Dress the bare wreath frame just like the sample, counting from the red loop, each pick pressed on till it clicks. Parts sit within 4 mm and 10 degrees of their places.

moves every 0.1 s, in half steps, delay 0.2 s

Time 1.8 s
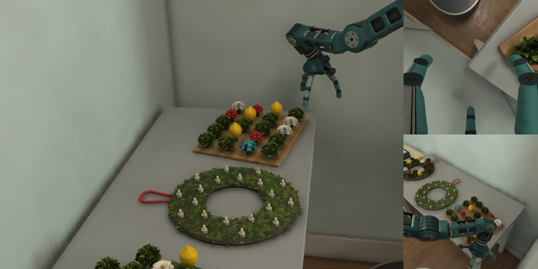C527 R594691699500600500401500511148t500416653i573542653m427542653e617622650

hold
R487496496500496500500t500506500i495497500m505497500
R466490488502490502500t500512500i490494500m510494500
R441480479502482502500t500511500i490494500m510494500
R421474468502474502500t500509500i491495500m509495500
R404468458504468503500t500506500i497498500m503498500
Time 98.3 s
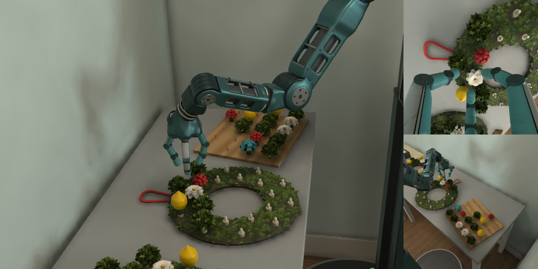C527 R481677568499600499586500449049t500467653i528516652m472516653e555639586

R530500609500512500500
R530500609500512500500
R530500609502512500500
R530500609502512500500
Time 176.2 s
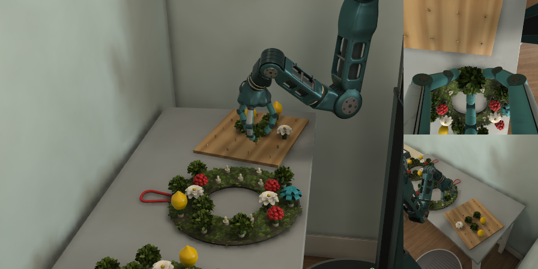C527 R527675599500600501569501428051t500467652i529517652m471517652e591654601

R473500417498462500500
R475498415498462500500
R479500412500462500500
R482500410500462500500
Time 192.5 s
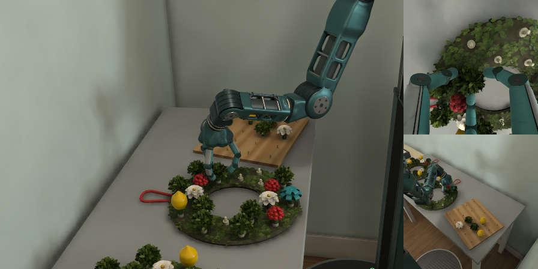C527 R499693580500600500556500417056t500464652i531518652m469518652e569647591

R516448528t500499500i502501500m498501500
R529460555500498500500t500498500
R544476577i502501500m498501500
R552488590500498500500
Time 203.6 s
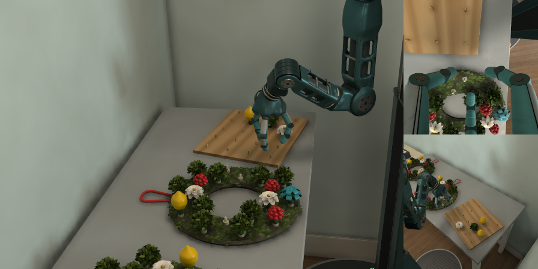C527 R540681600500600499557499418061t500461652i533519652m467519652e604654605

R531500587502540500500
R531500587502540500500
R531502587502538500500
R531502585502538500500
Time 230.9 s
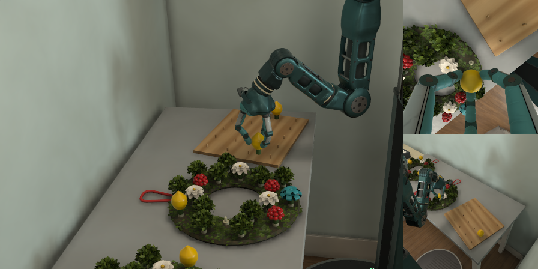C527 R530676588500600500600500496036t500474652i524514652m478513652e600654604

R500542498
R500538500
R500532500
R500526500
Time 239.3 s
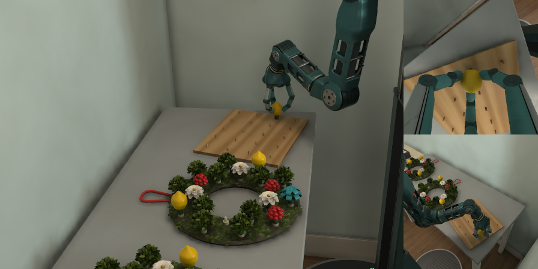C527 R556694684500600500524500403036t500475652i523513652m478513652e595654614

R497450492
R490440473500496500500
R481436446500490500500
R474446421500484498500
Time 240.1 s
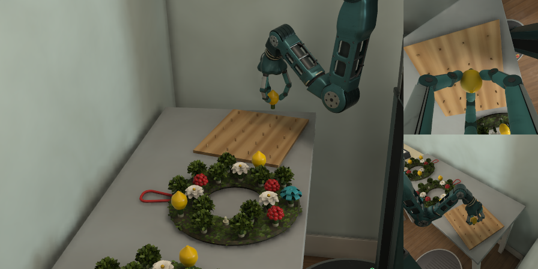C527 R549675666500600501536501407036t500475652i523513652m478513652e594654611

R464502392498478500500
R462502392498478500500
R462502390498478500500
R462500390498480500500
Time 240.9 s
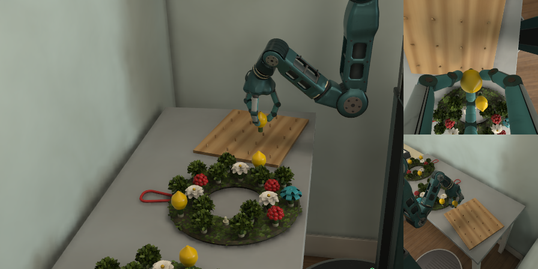C527 R534675621500600501562501421036t500475652i523513652m478513652e600654604

R462500390498480500500
R462500390498478500500
R462500390498478500500
R462500392498480500500
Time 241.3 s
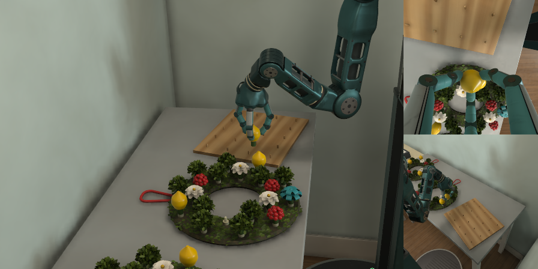C527 R525675595500600501574501433036t500475652i523513652m478513652e590654601

R462500392498480500500
R462500392498478500500
R462500392498478500500
R462500392498480500500
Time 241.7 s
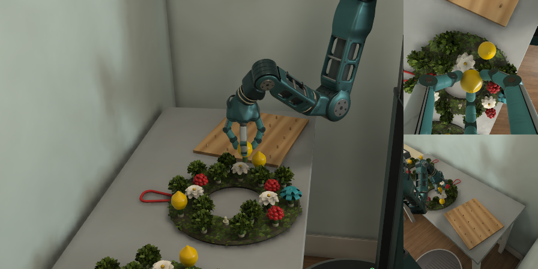C527 R518675575500600501582500443036t500475652i523513652m478513652e583652594

R464498392498480500500
R464498392498480500500
R464500394498478500500
R468500405498480500500
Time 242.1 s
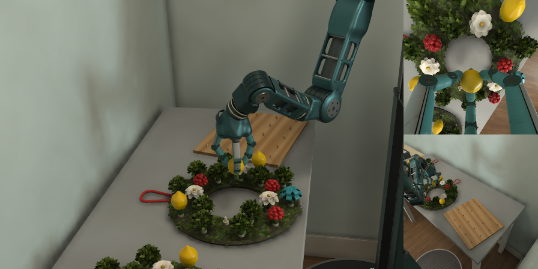C527 R511675552500600500590500457036t500475652i523513652m478513652e574647583

R474500423498484502500
R478498440498488502500
R484498456500492500500
R490498471500496500500
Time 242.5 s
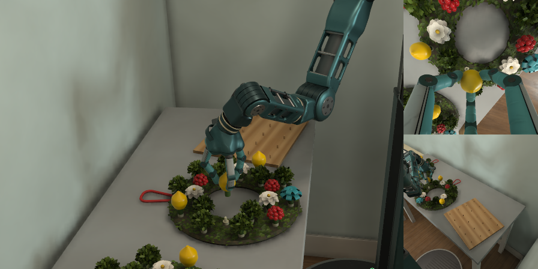C527 R504675532500600500595500470036t500475652i523513652m478513652e565639570

hold
hold
R500500502
hold
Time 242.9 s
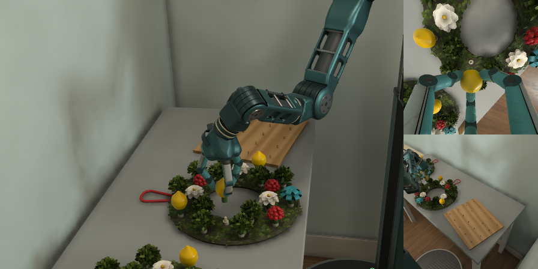C527 R502675528500600501596500471036t500475652i523513652m478513652e564637567

R500510500
R500526500
R500538500
R500544502
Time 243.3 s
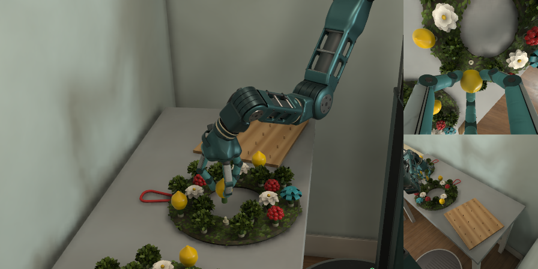C527 R502676528500600500596500471036t500475652i523513652m478513652e564637568

R500542502
R500536502
R500528500
R500522500
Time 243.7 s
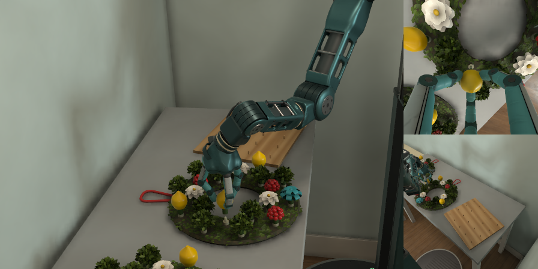C527 R503685529500600500596500471036t500475652i523513652m478513652e565638569

R500514500
R500506500t500519491i475485485m526487485
Ri475485485m526487485
Ri475485485m525487485
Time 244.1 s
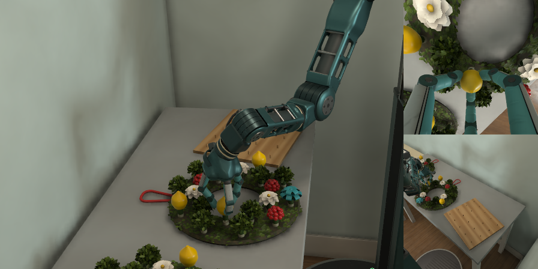C527 R502689528500600500596500471036t500475652i523513652m478513652e566639569

Ri475485485m525487486
R500504500i475485485m525487486
R500514500i475485485m525487486
R500520500i475485485m525487486
R500518500i475485485m525487486
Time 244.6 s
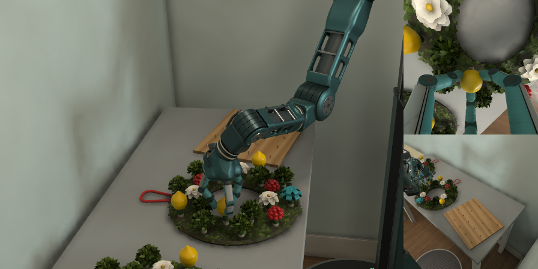C527 R503690528500600500596500471036t500475652i523513652m478513652e566639569

R502518500i475485486m525487486
R500518500i475485486m525487486
R500514500i475485486m525487486
R500508500i475485486m525487486
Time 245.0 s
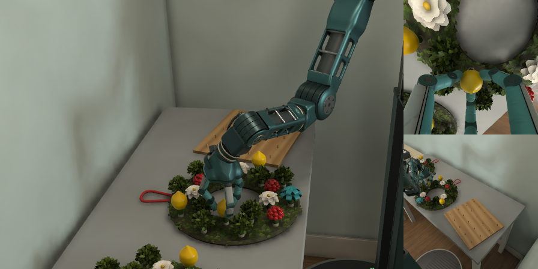C527 R503691528499600500596501471036t500475651i523514651m478513651e566639569

R500502500i475485486m525487486
R500498500i475485486m525487486
R500494500500498500500i475484486m525487487
Ri475484486m525487487
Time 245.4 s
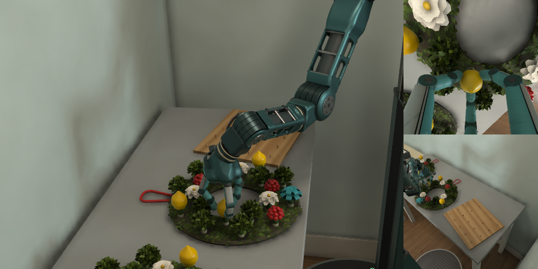C527 R503691528500600500596500471036t500475651i523513651m478513652e566639570

Ri475484486m525487486
Ri475484486m525487486
Ri475484486m525487486
R500498500t500510496i487492494m514493494
R500500500t500499500i499500500m501500500
Ri501500500m499500500
Rt500499500i501501500m499501500
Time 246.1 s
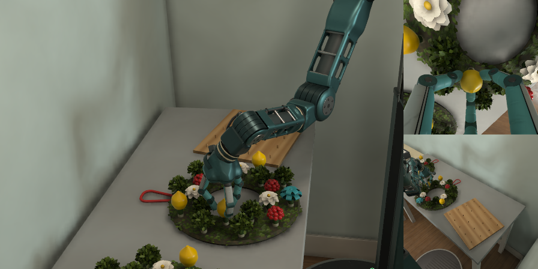C527 R503691528500600500596500472036t500474652i524514651m478513652e566639570

R500494500t500499500i501501500m499501500
R500482500t500498500i502501500m498501500
R500462500t500498500
R502442500t500497500m497502500
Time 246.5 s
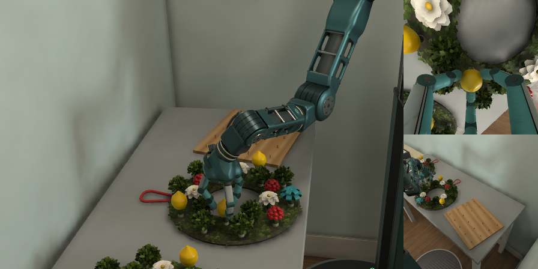C527 R502690528500600500596500472041t500472652i526515652m476514652e566639570

R502430500t500497500
R500428500m498501500
R515436492500496500500i501501500
R545454476500490500500m499501500
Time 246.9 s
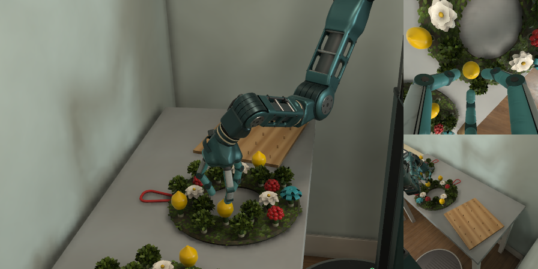C527 R503678528500600500596500472047t500469652i527516652m473516652e565638569

R574466460500482498500
R587468453502478498500
R590468450502476500500t500499501
R590472450500476500500
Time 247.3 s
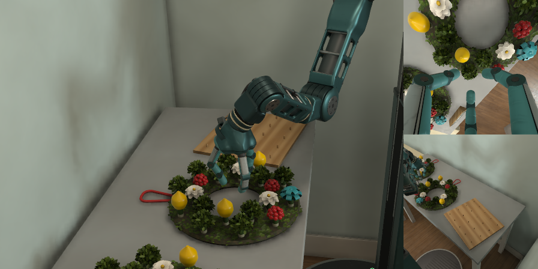C527 R513668523500600500598500481049t500468652i528516652m472516652e568638566

R593476452500474498500
R592478450500474498500
R587482453500474498500
R579488456500478500500
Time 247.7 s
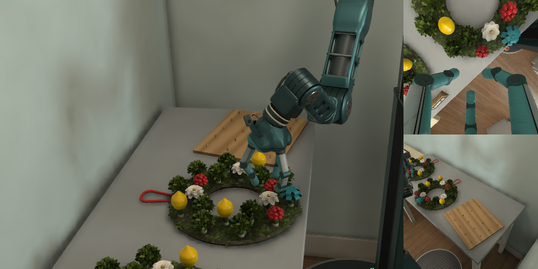C527 R532662512500600500600500499050t500467653i528516652m472516652e576639562

R566494465500482500500
R553496473500484498500
R534498482500490498500
hold
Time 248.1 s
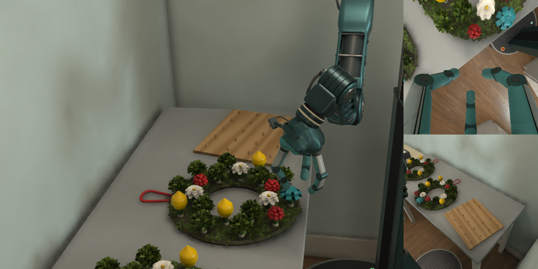C527 R548660504499600500599501514050t500467653i528516652m472516652e584639558

R502500498
hold
hold
hold
R500500500500498500500
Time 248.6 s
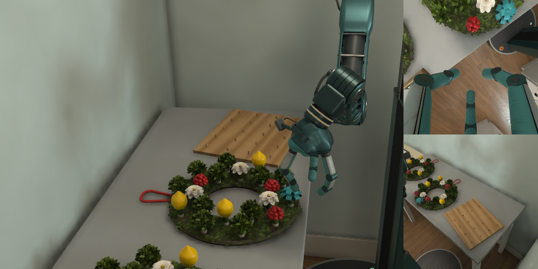C527 R551660502500600500599500517050t500467653i528516652m472516652e585639557

hold
hold
hold
hold
hold
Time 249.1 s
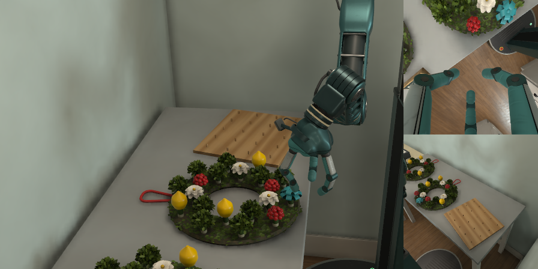C527 R551660502500600500598500518050t500467653i528516652m472516652e585639557

hold
hold
hold
hold
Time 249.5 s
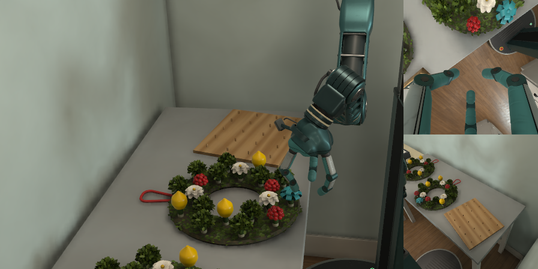C527 R551660502500600500598500518050t500467653i528516652m472516652e585639557

hold
hold
hold
hold
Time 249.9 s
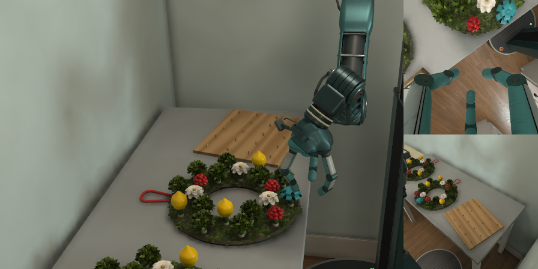C527 R551660502500600500598500518050t500467653i528516652m472516652e585639557

done
